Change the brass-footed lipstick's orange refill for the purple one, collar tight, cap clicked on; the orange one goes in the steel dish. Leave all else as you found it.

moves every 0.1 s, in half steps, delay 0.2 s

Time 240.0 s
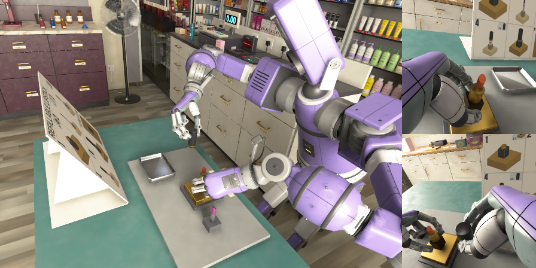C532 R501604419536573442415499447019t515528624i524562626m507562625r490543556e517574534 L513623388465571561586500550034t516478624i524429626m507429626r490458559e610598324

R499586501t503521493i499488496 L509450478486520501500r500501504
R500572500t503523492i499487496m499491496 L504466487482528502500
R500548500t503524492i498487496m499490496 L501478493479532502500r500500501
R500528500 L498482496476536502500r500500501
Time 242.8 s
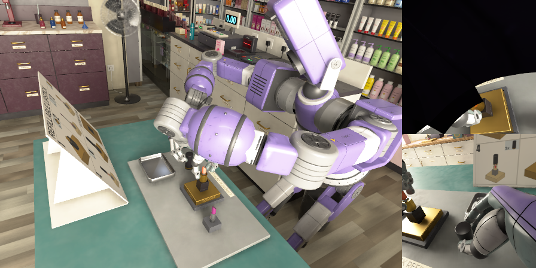C532 R500628422536573442415499447019t515528624i523562626m507562625r490543556e519582536 L511616390500600500431500427035t516478624i524428625m507428626r490460566e560575355

hold
hold
Rt500510497i499494498m500496498 L501500501t499495500i500504500m500507499
Rt500501500i500500501m500500501 Lt499489500i500510500m500512499
Rt500499500i500501500m500501500 Lt500489500i500511500m500512499
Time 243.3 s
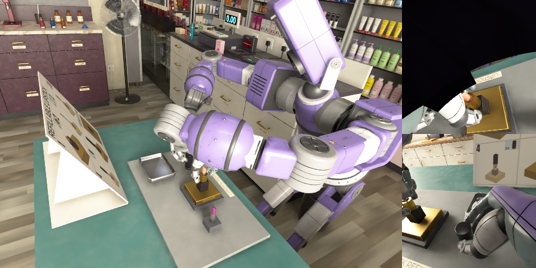C532 R500628422536573442415499447019t515528624i523562626m507562625r490543556e519581536 L511618390500600500431500427035t515478624i524428625m507429626r490460566e560577355

Rt500499500i500502500m500502500 Lt500491500i499510500m500505500
Rt500498499i500502499m500502499 Lt500502500i499504500
Rt500498500i500503500m500503500 Lt501493498m499504499
Rt500492500i500509500m500509500r500498504 L499502501t502479492i499507497m499510495r500500497
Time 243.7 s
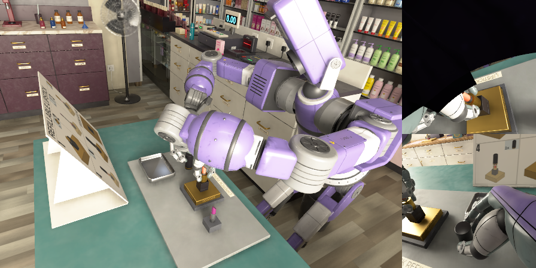C532 R500628423536573442415499447023t515526624i524565626m507564626r490543556e519581536 L511618390500600500431500427015t515470625i524439625m507439625r490460566e560577354

Rt500491500i500511500m500512500r500499505 Lt503473490i498510496m499512494
Rt500494500m500509500r500499505 Lt503475491r500500497
R497496503r500499506 L501500501500492500500i498510496r500500497
R492484512r500499505 L501500501500454500500t503475490i498511496m499512495r500500497
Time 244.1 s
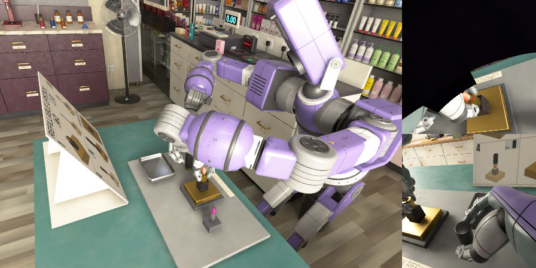C532 R500628422536573442415499447041t515518624i524574626m507574625r490542560e519581536 L511619390500600500431500427012t515468624i524440625m506441625r490460563e560577355

R485470525r500499504 L500500500500412500500t503472488i498512495m499513494r500500497e557500433
R484460535500498500500 L500500500500390500500t505470487i498513495m500513494r500500497
R485458543 L499500501500384500500m500514493
R495466550499494499500 L499500501501384501500t509472488i497512495r500499498e585480434
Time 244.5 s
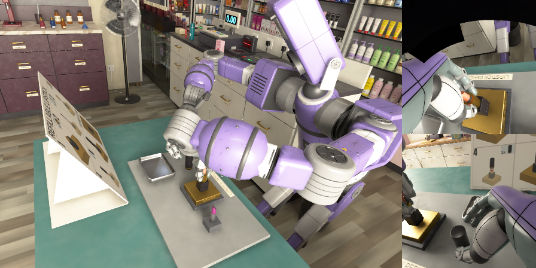C532 R498624426536573442415499447044t515517624i524577626m507576625r490540565e520581538 L511619390500600499467499406011t511467623i524441625m505441625r490460560e565577348

R508478553499490499500 L500500500501388501500t509473489i497511496m499513494r500499498
R516488553499490499500 L501498501501398501500t507475490e564454469
R519494550499490499500 L500498503501402501500t505476491m501511495r500499499e552436485
R520498546500490497500 L500500503501410501500m501510495
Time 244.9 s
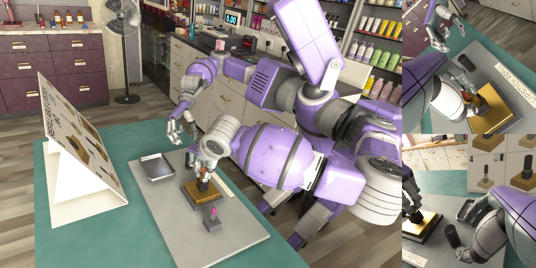C532 R498618436539573443418499443044t515517624i524577626m507576625r490540566e528582546 L511619390500600499546499411011t514467624i524440625m505442625r490459557e582573334

R520498543500490497500 L500500503501416501500t504477491i497511496r500499499
R519496542499490499500 L502500504500418500500t504478492m500509495e502454515
R517496540499492499500 L502500504499416499500t504479492e483490512
R516498539499492499500 L499500504500406500500t504478492m500510495e464508516
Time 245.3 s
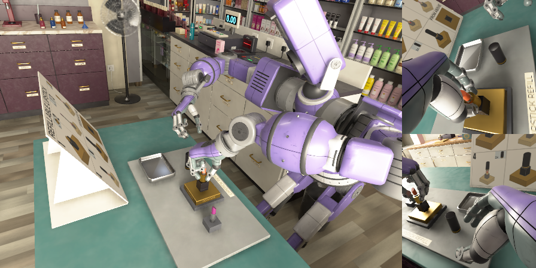C532 R502617446543572445422500438044t515517624i524577626m507576625r490540566e537585552 L511618390500600500590500457012t514467624i524440625m505442625r490458556e591560333

R514498529499492499500 L497500503500398500500t504477491i498513495
R508500515 L497500503500392500500t504476490m500512494e433472555
L497500503499386499500t504475490i498514495
L496500502499382499500e418472582
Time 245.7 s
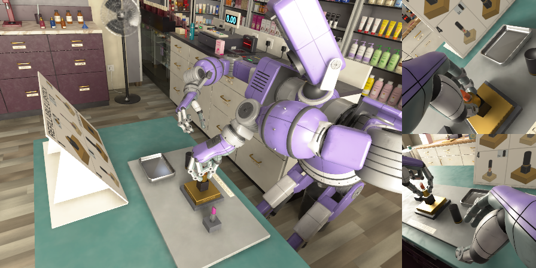C532 R506616453547571447425499434044t515517624i524577626m507576625r490540566e544587555 L512618390500600501597500523012t514467624i524439625m505441625r490457556e585558337

R499500501 L497500500499386499500e425476586
L497500500497384500500
L497500500496384499500e437504580
L497500500499386499500e448510571
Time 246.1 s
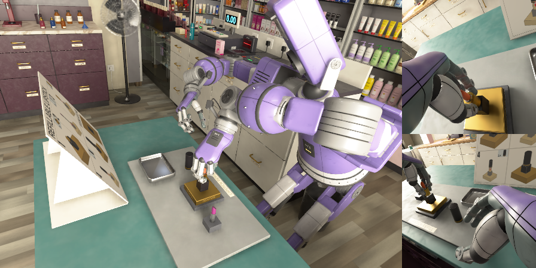C532 R506616453547571447425499433044t515517624i524577626m507576625r490540566e544588556 L512618391500600501548499588011t514467624i524440625m505441624r490457556e570552352

L497500500499388499500e459500571
L499500499499384499500t505476491i497512495m501511495e466494572
L499498499499406499500
L499498499499448499500e487504526
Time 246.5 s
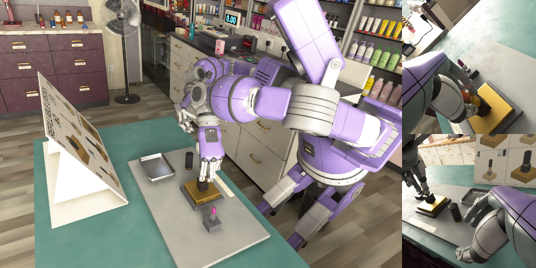C532 R506616453547571447425499433044t515517624i524577626m507576625r490540566e544588556 L511618391499600500469500595011t513467624i524440625m505441624r490457556e559553367

hold
L499500499500498500500
hold
Lt503487496i498507498m500506498
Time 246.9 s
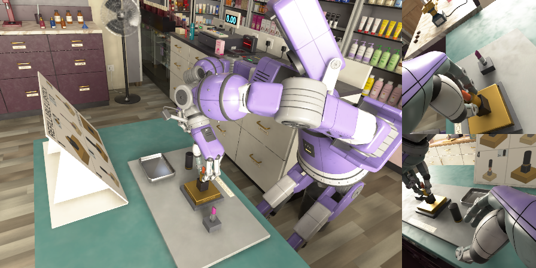C532 R506616453547571447425499433044t515517624i524577626m507576625r490540566e545588556 L512618391500600500439500579012t514467624i524440625m506441625r490457556e556553374

Lt500499500i500501500m500501500
Lt500501500i500499500m500499500
Lt500501500i500498500m500498500
Lt500501500i500498500m500498500
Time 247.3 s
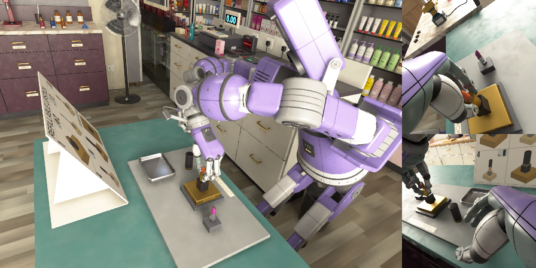C532 R506616453547571447425499433044t515517624i524577626m507576625r490540566e545588556 L512618391500600500439500579014t513469624i524439625m506441625r490457556e556553373

Lt500502500i500497500m500497500
L500500500500520500500t500503500i500497500m500496500
L500500500500564500500i500499500
L500498500500598500500t501501500i500499500r500501504e531468469
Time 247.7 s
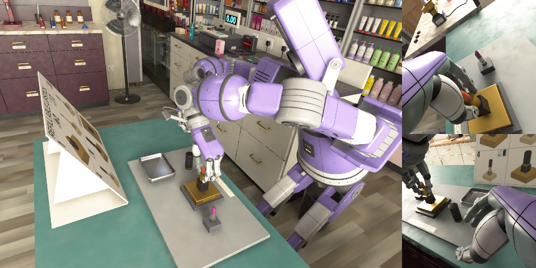C532 R505616453547571447425499433044t515517624i524577626m507576625r490540566e544588556 L511618390500600500440500580019t513471624i524436625m506437625r490457556e556553373

L500498500500612500500m500499500r500501505
L500498500500614500500t501500500i499499500r500501506e544488435
L500500500500614500500t501500500i499499500m500499500r500501506
L500502500500612500500r500501505
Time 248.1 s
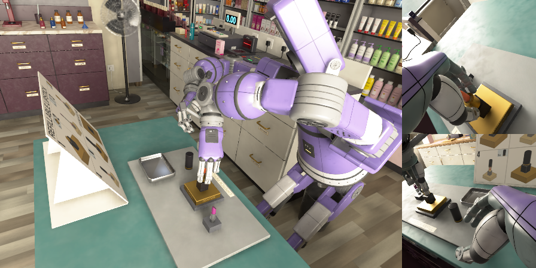C532 R506616453547571447425499433044t515517624i524577626m507576625r490540566e544588556 L511618391500600500506500600023t514473624i524435625m506435625r490458560e562548367

L500500500500612500500
L500500500501612499500
L501500499501616499500r500500501e579526418
L501500499503610500500
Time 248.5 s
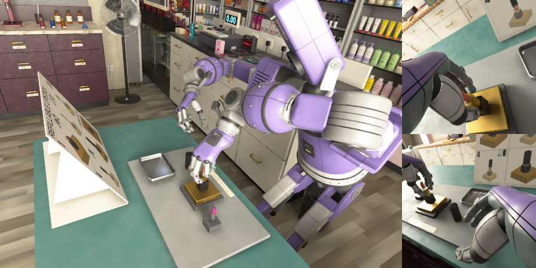C532 R505616453547571447425499433044t515517624i524577626m507576625r490540566e545588556 L511618391500600499577500564024t515473624i523434625m506434625r490460565e573549351

L501500499503604500500
L499500499503596500500e544538459
L497500497503588500500
L497500497503584500500e511534483
